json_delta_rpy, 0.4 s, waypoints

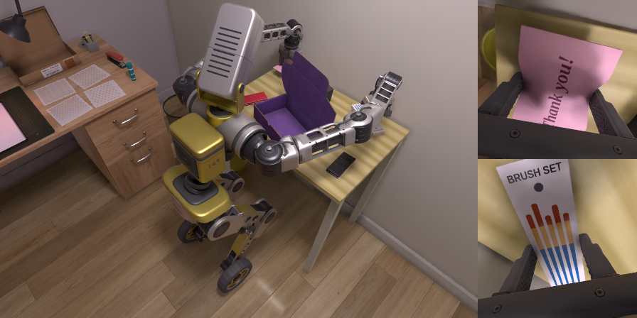R 625 -240 34, 8 18 -98, -90 43 0, 55. L 617 212 37, 0 0 -100, 0 -100 0, 83. Base. Camera -413 -624 940, 41 48 -77, 76 -65 -1

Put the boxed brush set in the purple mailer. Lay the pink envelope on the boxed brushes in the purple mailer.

{"right": {"position": {"x": -59.8, "y": -30.4, "z": 117.8}, "rotation": {"roll": 1.0, "pitch": -0.1, "yaw": 1.8}, "grip": 0.47}, "left": {"position": {"x": -80.5, "y": 4.7, "z": 45.9}, "rotation": {"roll": -0.6, "pitch": 0.9, "yaw": 19.7}}, "base": {"forward": -0.1, "left": 0.0, "turn_left": 0.0}}
